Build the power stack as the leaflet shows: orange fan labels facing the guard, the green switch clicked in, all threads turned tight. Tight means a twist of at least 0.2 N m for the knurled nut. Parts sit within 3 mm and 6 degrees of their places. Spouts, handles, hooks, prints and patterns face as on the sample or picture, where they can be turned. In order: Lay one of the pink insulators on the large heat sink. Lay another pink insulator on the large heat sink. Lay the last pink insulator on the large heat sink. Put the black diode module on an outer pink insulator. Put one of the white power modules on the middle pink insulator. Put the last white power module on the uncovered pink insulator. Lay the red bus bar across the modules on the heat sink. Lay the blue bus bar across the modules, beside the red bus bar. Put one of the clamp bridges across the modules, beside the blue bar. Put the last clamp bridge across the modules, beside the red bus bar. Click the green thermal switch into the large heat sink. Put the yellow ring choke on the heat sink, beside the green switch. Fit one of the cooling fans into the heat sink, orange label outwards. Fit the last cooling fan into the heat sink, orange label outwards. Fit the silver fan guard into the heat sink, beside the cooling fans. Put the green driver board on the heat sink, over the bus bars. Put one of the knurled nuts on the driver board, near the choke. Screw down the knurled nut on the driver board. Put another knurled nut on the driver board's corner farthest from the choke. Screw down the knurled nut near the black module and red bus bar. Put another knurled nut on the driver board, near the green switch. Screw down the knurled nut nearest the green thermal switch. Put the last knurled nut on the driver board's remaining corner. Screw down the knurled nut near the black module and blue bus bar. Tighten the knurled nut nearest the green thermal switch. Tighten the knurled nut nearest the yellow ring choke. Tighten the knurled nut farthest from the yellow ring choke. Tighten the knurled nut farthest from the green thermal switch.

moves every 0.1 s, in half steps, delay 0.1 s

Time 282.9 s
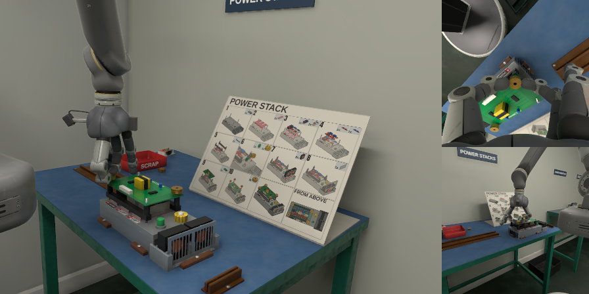C514 R438571451500600500510500599021t500477657i530604673m500521660r470596675e434424389

R500500500500404500500t500497500i500501499m500503500
R500500500500400500500t500497500
R498500500500400500500t500498500i500500499
R500500500500402500500t500499500i500508494m500501500r500511494
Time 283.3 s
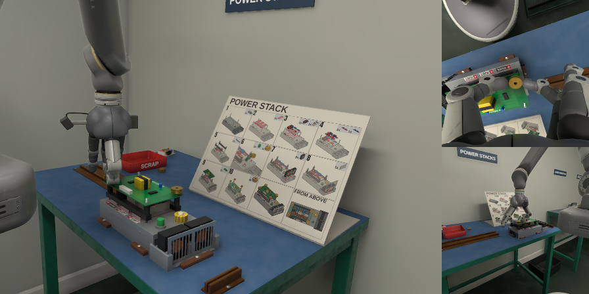C514 R438571451500600500442500582027t500474657i530604672m500524660r470597675e440426387

R500500498500402500500i500513491r500516490
R500500500500402500500t500500501i500516489r500516490e542516487
R500500500500400500500i500513491r500514491
R502500500500402500500i500508493r500509494
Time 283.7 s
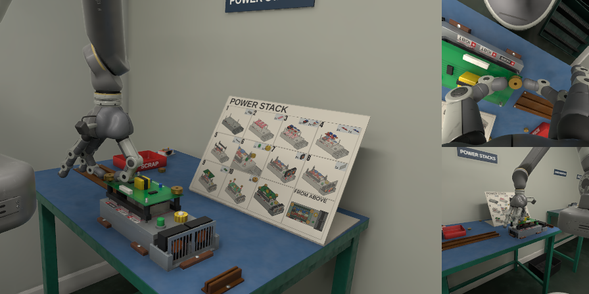C514 R438571451500600500402500518028t500473657i530618662m500525660r470613666e449429384

R500500500500402500500r500508494
R500500500500402500500t500504500i500503497m500495500r500506495
R500500500500402500500t500510500
R500500500500408500500t500506500m500495500
